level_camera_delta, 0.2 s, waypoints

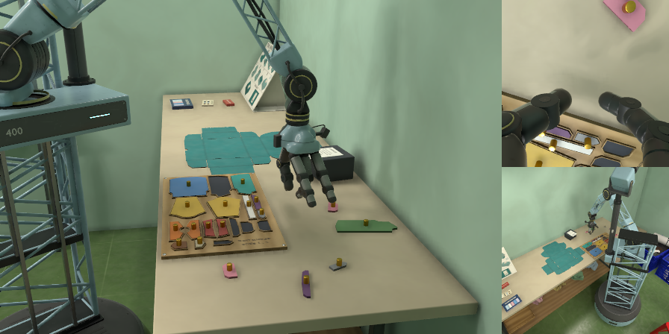R 115 524 1219, -1 100 0, 46 0 -89, 29, tips 0 -28 176, 30 123 158, 0 25 178, -30 124 157. Base. Camera 582, 0 36 93, 100 0 0

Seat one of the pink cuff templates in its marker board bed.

R556503503500501499501t500500500i500502499m500500500r500499501 B500500500
